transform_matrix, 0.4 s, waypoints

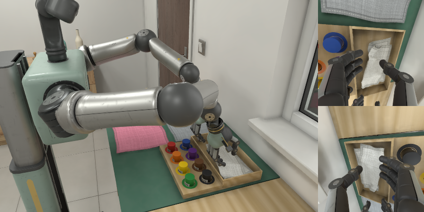R 617 -229 106, 38 0 -93, -93 0 -38, 40, tips 0 -30 145, 23 28 146, 0 28 147, -23 28 146. L 614 -59 98, 28 0 -96, 96 -1 28, 40, tips 0 30 145, 23 -27 147, 0 -28 147, -23 -28 147. Base. Camera 175 -890 721, 23 86 -46, 96 -27 -2
right matrix: -0.001 -0.926 0.379 0.617 -1.000 0.003 0.005 -0.229 -0.005 -0.379 -0.926 0.106; gripper: 0.040; thumb: 0.000 -0.030 0.145; index: 0.023 0.028 0.146; middle: 0.000 0.028 0.147; ring: -0.023 0.028 0.146
left matrix: 0.007 0.961 0.277 0.614 1.000 -0.008 0.001 -0.059 0.003 0.277 -0.961 0.098; gripper: 0.040; thumb: 0.000 0.030 0.145; index: 0.023 -0.027 0.147; middle: 0.000 -0.028 0.147; ring: -0.023 -0.028 0.147
base: 0.000 0.000 0.000

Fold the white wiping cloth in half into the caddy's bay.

right matrix: -0.001 -0.926 0.377 0.612 -1.000 0.003 0.004 -0.229 -0.005 -0.377 -0.926 0.114; index: 0.023 0.028 0.147
left matrix: 0.008 0.961 0.275 0.610 1.000 -0.008 0.002 -0.059 0.004 0.275 -0.961 0.106; gripper: 0.041; index: 0.023 -0.028 0.147
